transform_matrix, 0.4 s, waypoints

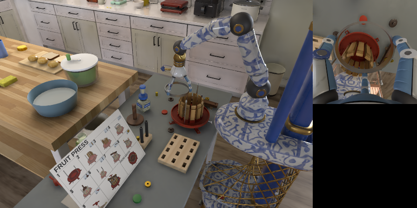R 482 23 982, 1 1 -100, -28 -96 -1, 140, tips 0 -80 147, 67 38 147, -67 39 147. Base. Camera 73 1051 1703, 38 -70 -61, -89 -47 -1
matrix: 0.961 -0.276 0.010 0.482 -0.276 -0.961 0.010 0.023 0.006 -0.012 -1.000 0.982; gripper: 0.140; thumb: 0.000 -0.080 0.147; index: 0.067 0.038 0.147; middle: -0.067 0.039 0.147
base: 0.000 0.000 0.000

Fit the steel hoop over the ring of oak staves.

matrix: 0.880 -0.474 -0.003 0.390 -0.474 -0.880 0.006 0.032 -0.006 -0.003 -1.000 0.989; gripper: 0.125; thumb: 0.000 -0.063 0.151; index: 0.045 0.024 0.151; middle: -0.045 0.026 0.152
